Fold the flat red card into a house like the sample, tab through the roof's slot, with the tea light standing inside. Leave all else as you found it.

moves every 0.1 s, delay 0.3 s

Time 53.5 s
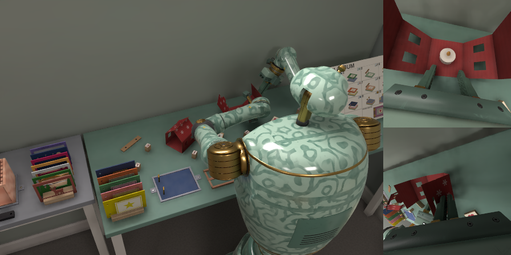C544 R588770585454587481580550534004e630743527 L566790566481578560596501529052e514746496

R500501501
hold
R500500501500500500540 L499506499
R500500500500500500540 L500494495
R500500500500500500540 L500481489
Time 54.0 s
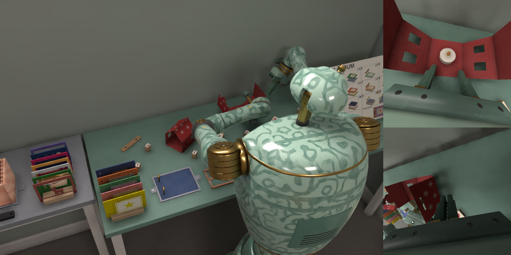C544 R598773588454587482580550533004e636740529 L566790566481578560596501529052e515746496

R500499499500500500514 L498473476498500498500
L496476464497501496500
L483483464493501489500e463500487
L469489469488501483500
L461492474485502480500
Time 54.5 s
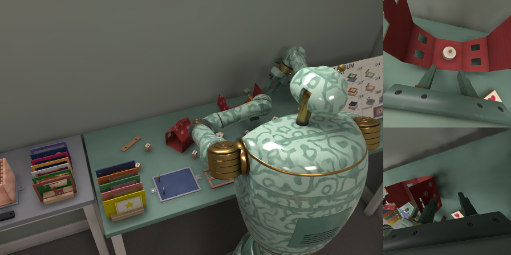C544 R598773589454587481580550533052e636740529 L566782558484579558596499528052e512745495

L459493478485503478500
L458492482485503477500
L459492489485502478500
L465495508487502480500
L472498527490502484500
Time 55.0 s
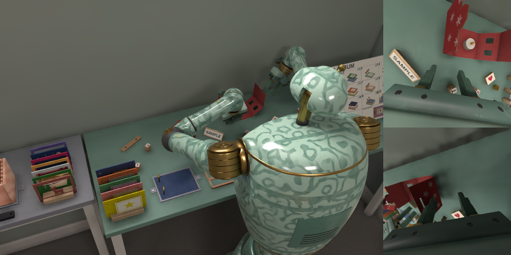C544 R598773589454587481580550533052e636740529 L546776543519591537591470528052e481745479

L481500535493501489500
L488501534495501492500
L492501528497500495500
L494501522498500497500
L497500512
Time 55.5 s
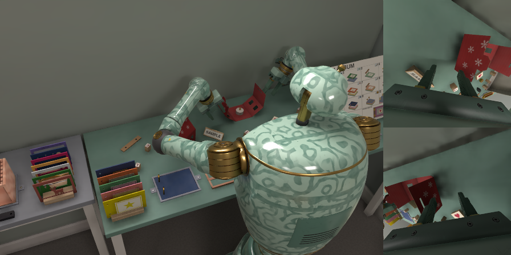C544 R598773589454587481580550533052e636740529 L533776553543588520582453532052e478743478

hold
hold
hold
L500500500
hold
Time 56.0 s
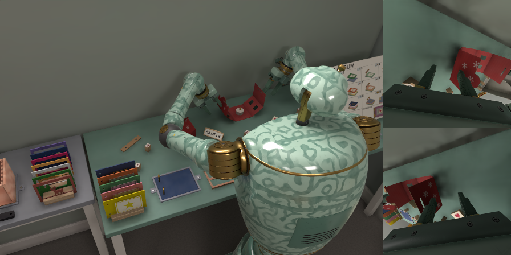C544 R598773589454587481580550533052e636740529 L531776561547587517580450534052e484741484

hold
R500499499
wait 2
R494498496 L501494500501500500500
R487497493499500501500e490504497 L504489501502500499500
R483496492497500504500 L510490503503499495500
R480496492496500508500 L517495506504499491500
R478496491495500511500 L522498509505500489500
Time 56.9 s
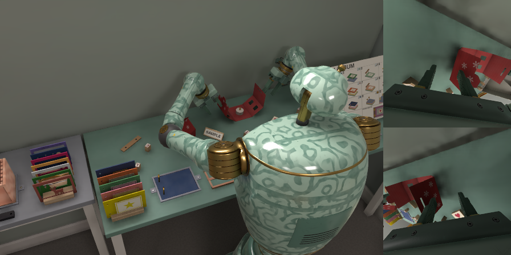C544 R597772588454587481580550533052e635741529 L531775561547587518580450533052e483741484

R476497489495500513500 L524498510505500488500
R476498489495501512500 L524500509505500488500
R479500490496500510500 L521501508505500490500
R488501494498500506500 L512501504503500494500
R496500498
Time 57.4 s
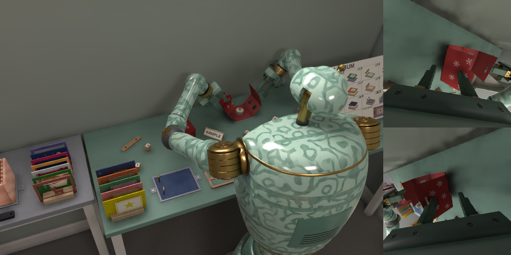C544 R585771583441577475571564529052e631743527 L540772565559577524571436530052e487744484

R500499499500500501500
hold
L500500500
hold
hold
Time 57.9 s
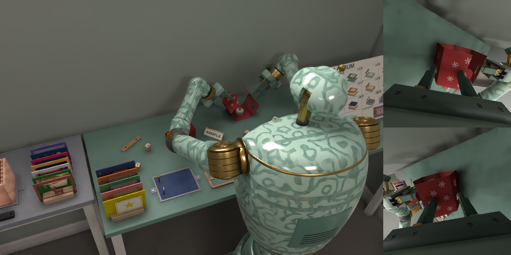C544 R579771581433570473564572526052e629745526 L546773567567569527564428526052e490748484

hold
R497501498494500513500 L502500500504500489500
R495503497488500527500 L503501500508500479500
R495503498488501530500 L502502500509500478500
R495499498493501518500 L505500502504500491500
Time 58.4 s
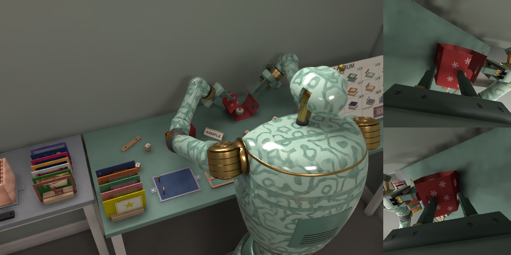C544 R579771581433569473564572526052e629745526 L546773568567569527564428526052e490748484

R494497497499501504500 L510498504498500505500
R493497497502500496500 L514497505495500513500
R493499496502500494500 L514499504494500514500
R495498497502500495500 L510500503496500511500
R497499498502500497500 L505500501498500507500
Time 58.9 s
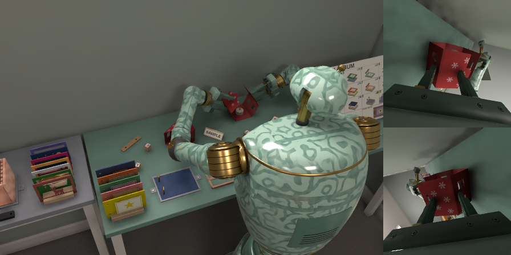C544 R576771580414538466535593514052e632743527 L549773569579552532548415520052e493755481

R498499499 L502499500499500504500
hold
hold
hold
R500499499500500499500 L501500500498500505500
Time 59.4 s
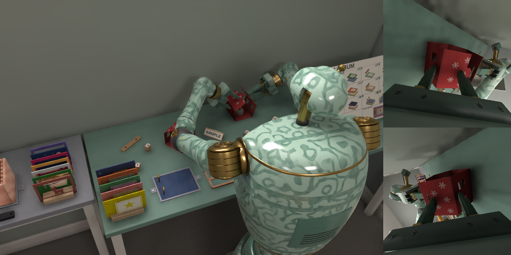C544 R574771579417545467542589517052e630746525 L553773570569567528562426525052e495748487

R499499499 L502501500496500509500
R499500499500500499500 L502500500497500506500
R499500499
R499499499
L501500499
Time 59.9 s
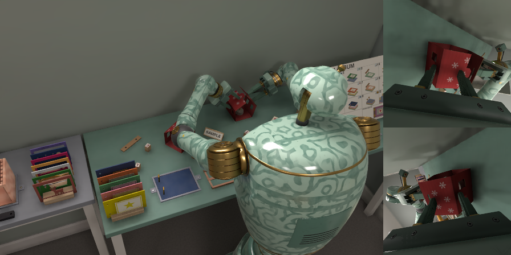C544 R574771579417546467542589517052e629746525 L554774571564572526567431527052e496746489

hold
hold
hold
L499498499501500497500
L499498499502500495500
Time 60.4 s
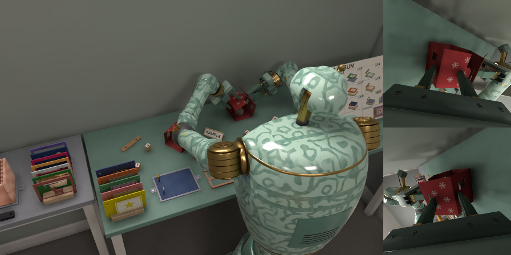C544 R574771579418546467543589517052e629746525 L554774571563574525568432528052e496745489

hold
hold
hold
hold
hold
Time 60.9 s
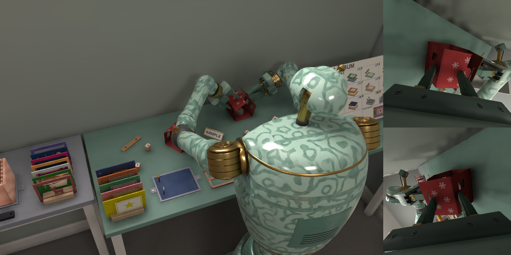C544 R574771579418546467543589517052e629746525 L554773571566570527565429527052e495747488

L500499500501500499500
L500499500501500498500
R499499499501500499500 L501499499501500498500
R498499498 L501499499501500497500
R497499498501500498500 L501498500502500496500
R496499498501500497500 L501498500502500496500
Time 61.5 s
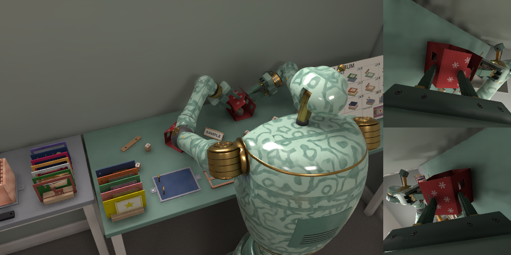C544 R574771579418546467543589517052e629746525 L554773571567569527564427526052e495747488

R496499498501500497500 L501499500502500495500
R496500497501500497500 L501499500502499494500
R496500497502500497500 L501498500502499495500
R495499498502500497500 L502498500502500495500
R496500498501500498500
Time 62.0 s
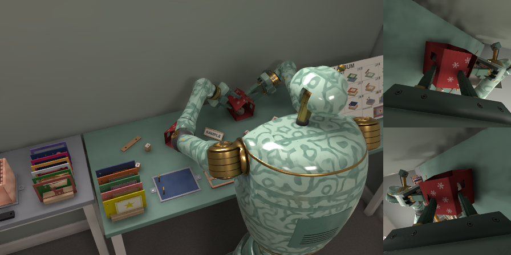C544 R572771578420551468547586519052e628747524 L554773571572562529558422523052e495750486

R496499498500500498500 L502499500501500498500
R497499498500500499500 L502499499501500498500
R498499498
hold
hold
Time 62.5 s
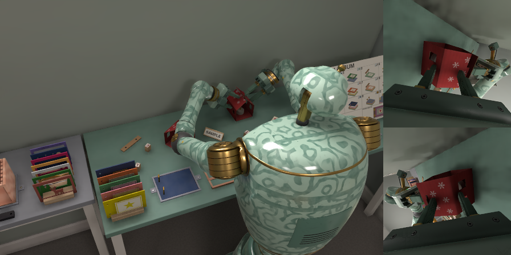C544 R570771578423556469552583521052e627747524 L554773571576557531553418522052e495752485

R498500498500500499500 L502498500501500498500
R497500498501500497500 L502498501502500495500
R496500498502500497500 L502498500502500495500
R497500498502500497500 L502499500501500497500
L502499500501500498500
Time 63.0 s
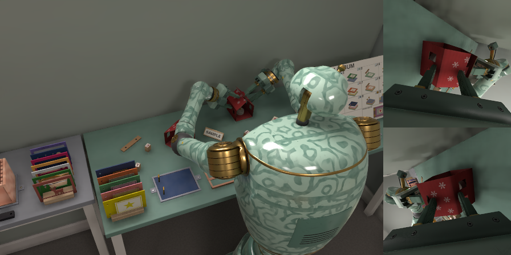C544 R570771577424558470554582521052e627747523 L554772571577555532551417521052e495752484

R498501498
hold
hold
R506494501 L495494497500501500500
R514487504500500499500 L487488493500501501500
R524480508501500497500 L478481489498500505500e482492495
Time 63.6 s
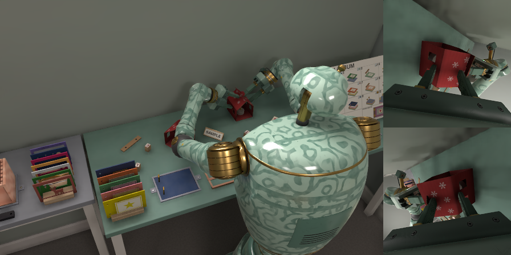C544 R570771577426561471557579523052e626748523 L554772571579552532548414520052e495754483

R529476508502500494500 L474477485497500509500
R530474508503500492500e522486511 L475475485495501512500
R528476506503500492500e527484511 L478475486494501514500
R524480505503500493500e525485510 L482479489495501513500
R518485504502499494500e520486507 L486485491496501510500
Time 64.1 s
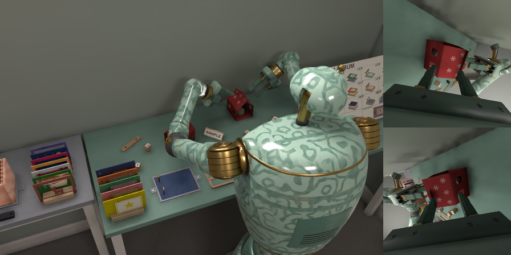C544 R580762581430566473562575524052e633743527 L544764566574560530556420522052e486747481

R510492502 L492491495497501506500
R503497500501500499500 L497496498
L500499499500500500500
R500499499500500500500
hold
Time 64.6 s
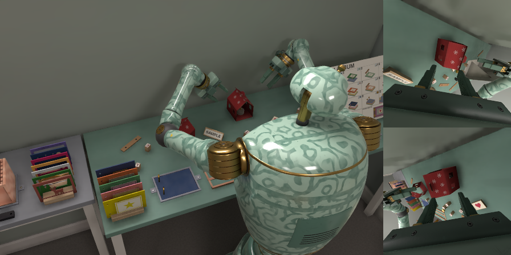C544 R590754583438574475569567527052e642737531 L537755561563574525569433527052e481738483

hold
hold
hold
hold
hold
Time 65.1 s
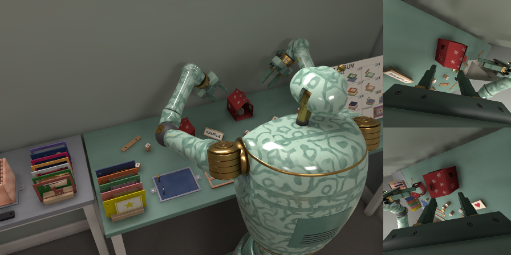C544 R590754583438575475569567527052e642738531 L537755561563574525569433527052e481738483

hold
hold
hold
hold
hold
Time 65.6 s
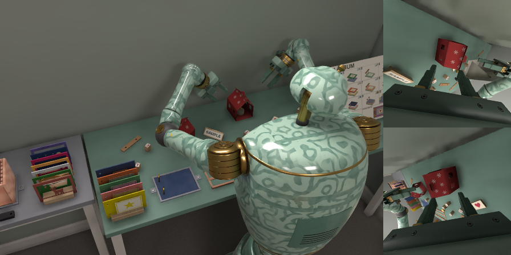C544 R590754583438575475569567527052e642738531 L537755561563574525569433527052e481738483

done
